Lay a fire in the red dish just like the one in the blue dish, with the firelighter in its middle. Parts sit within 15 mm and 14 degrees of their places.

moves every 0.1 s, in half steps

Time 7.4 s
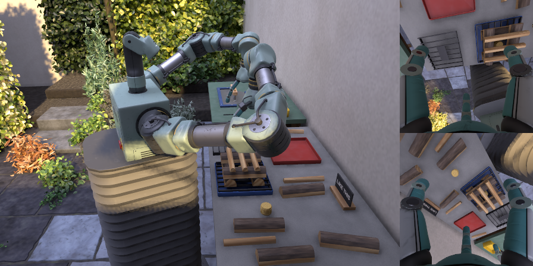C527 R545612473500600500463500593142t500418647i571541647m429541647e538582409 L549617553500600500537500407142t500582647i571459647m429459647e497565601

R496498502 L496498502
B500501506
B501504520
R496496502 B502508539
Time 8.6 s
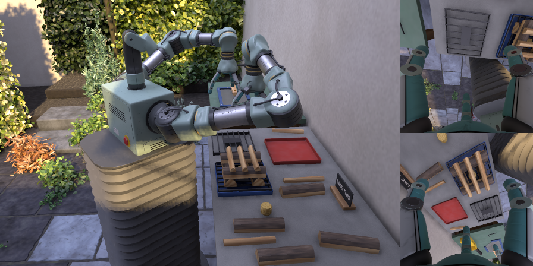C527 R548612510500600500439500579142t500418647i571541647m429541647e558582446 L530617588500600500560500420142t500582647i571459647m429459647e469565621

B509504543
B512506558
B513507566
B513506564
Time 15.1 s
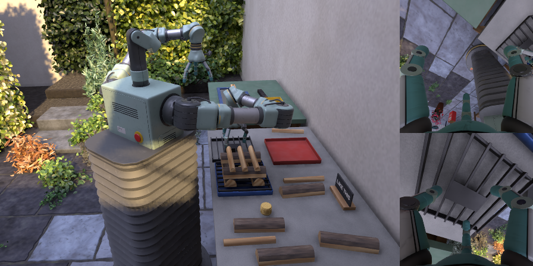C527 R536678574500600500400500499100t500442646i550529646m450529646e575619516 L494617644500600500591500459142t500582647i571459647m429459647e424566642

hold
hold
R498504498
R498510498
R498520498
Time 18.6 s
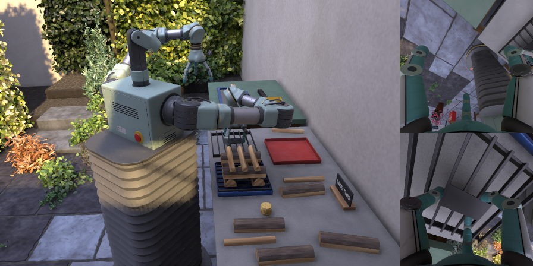C527 R536678574500600500400500499067t500447647i530519646m471520646e575619515 L495617644500600500591500459142t500582647i571459647m429459647e424566642

hold
Ri483483492m519477489
R496492500
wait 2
R498484498
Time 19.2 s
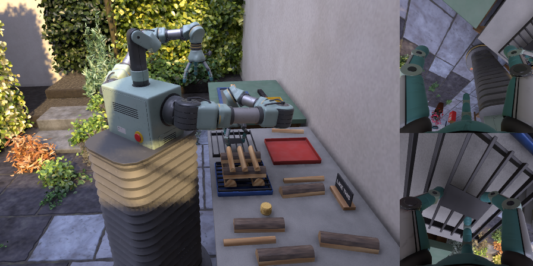C527 R535678574500600500400500499067t500446647i530519646m471520646e575619516 L494617644500600500591500459142t500582647i571459647m429459647e424566642

R500472500500498500500i484483493m519476489
R510458503500492500500
R527450510500482500500
R555454518498466500500i486483493m518476489
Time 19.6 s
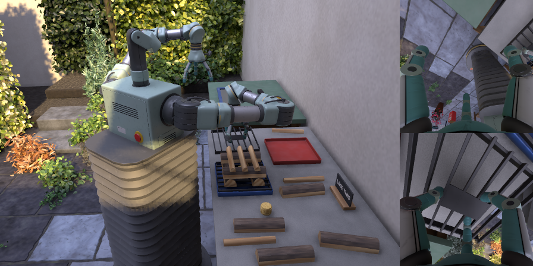C527 R538672575500600500400500493067t500446647i530519646m471520646e576616515 L494617644500600500591500459142t500582647i571459647m429459647e424566642

R582466522498450500500
R604480525496438500500
R616488520496430500500
R621490513496424500500
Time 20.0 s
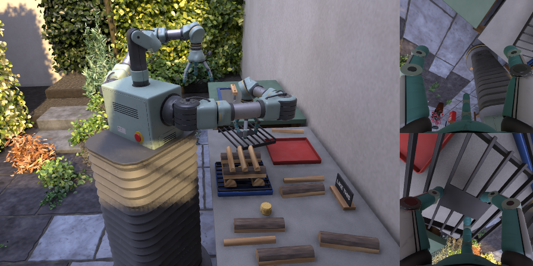C527 R555670579499600497409498460067t500446647i530519646m471519646e577609513 L495617644500600500591500459142t500582647i571459647m429459647e424566642

R623490503498422502500t499529495i487483494m518476489
R622490493498422502500
R619490483498422502500
R618490473498422502500t499529495i489483494m518475489
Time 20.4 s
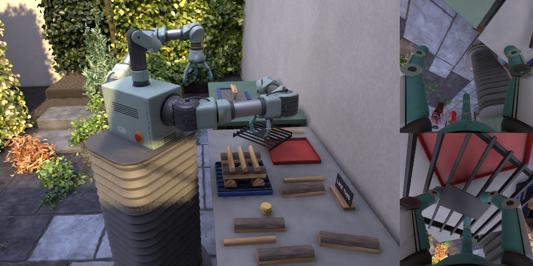C527 R576670578499600496435496424067t500446647i530519646m471519646e577604510 L495617644500600500591500459142t500582647i571459647m429459647e424566642

R616492466496422502500
R611490458498424504500
R605490452498428504500
R593490449498436504500
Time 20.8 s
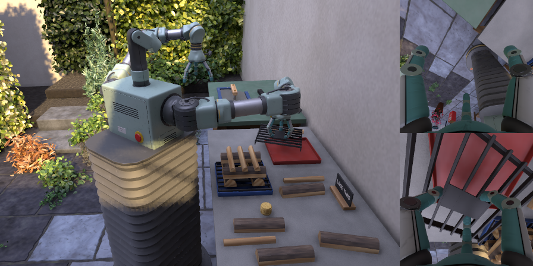C527 R593670572498600494468494406067t500445646i531518646m471519646e577601507 L495617644500600500591500459142t500582647i571459647m429459647e424566642

R577492452498444502500
R557492460498456500500
R540494469500468500500
R521502480500482500500t499530495i490484494m517476489
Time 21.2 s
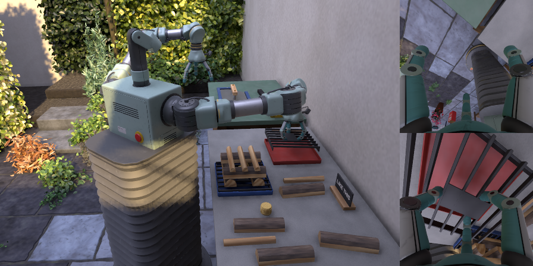C527 R605670565499600492495492400067t500445646i531518646m471519646e578600505 L495617644500600500591500459142t500582647i571459647m429459647e424566643

R509510489500490500500
R500512496
R498508500
hold
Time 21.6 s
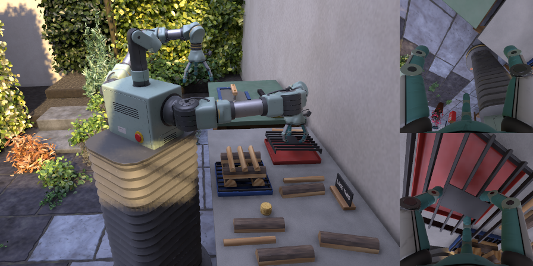C527 R607674564499600492499492400067t500445646i531517646m471519646e578602505 L495617644500600500591500459142t500582647i571459647m429459647e424566643

R496494500
hold
Rt499530495i491483494m518477489
hold
hold
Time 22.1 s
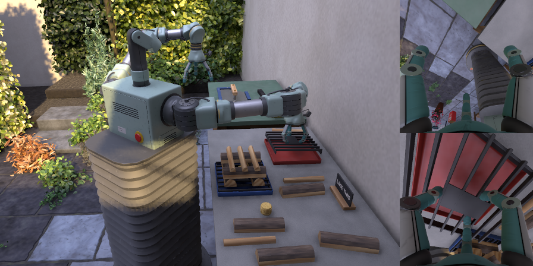C527 R607674564499600492499492400067t500444646i532517646m472519646e578602505 L495617644500600500591500459142t500582647i571459647m429459647e424566643

hold
hold
R494490498
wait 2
R496488500
hold
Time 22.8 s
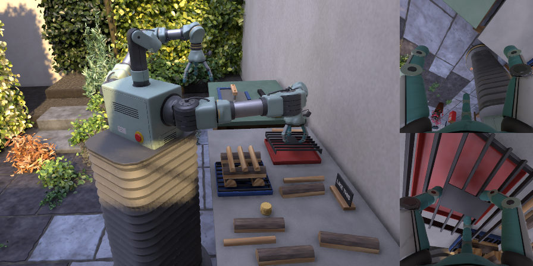C527 R606674564499600492499492400067t500444646i532517646m472518646e578602504 L495617644500600500591500459142t500582647i571459647m429459647e424566643

hold
Rt499531495i490483494m516477490
R494492498
R492494499500502498500
R492498499500504498500
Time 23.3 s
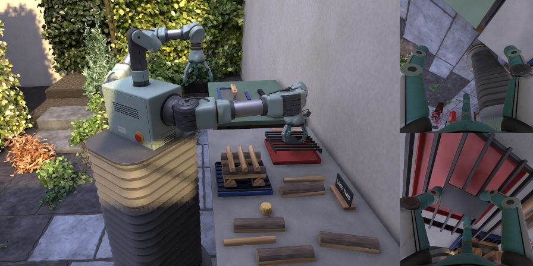C527 R606674564499600492499492400067t500444646i532516646m472518646e578602504 L495617644500600500591500459142t500582647i571459647m429459647e424566643

R494502500
R494506500
R496508500
R496506498
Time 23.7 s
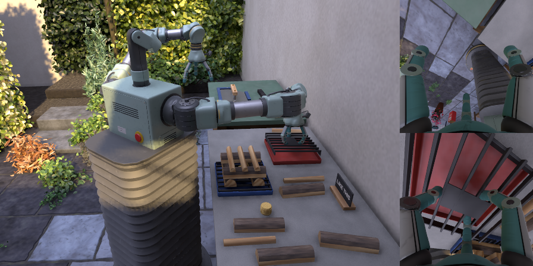C527 R606676564499600492498492400067t500444646i532516646m472518646e578603505 L495617644500600500591500459142t500582647i571459647m429459647e424566643

R502502500
R504500500
R506498500
R502500500500500498500
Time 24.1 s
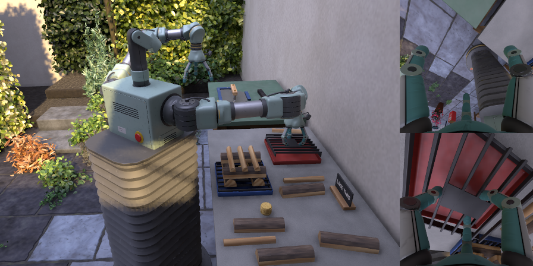C527 R607678564499600492498492400067t500444646i532516646m472518646e578604505 L495617644500600500591500459142t500582647i571459647m429459647e424566643

R500502498
R496504502502500496500
R494502504
R493500509502500496500
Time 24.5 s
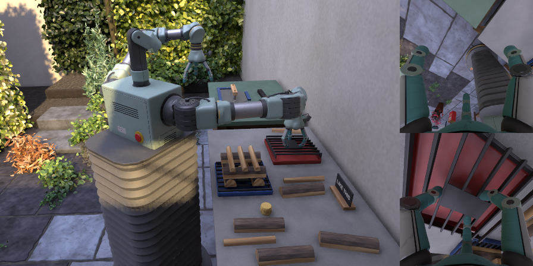C527 R607680564501600492498492400067t500444646i532516646m472518646e578606505 L495617644500600500591500459142t500582647i571459647m429459647e424566643

R493498509502500498500
R492500507504500498500
R492502503508500497500
R494506498510500497500
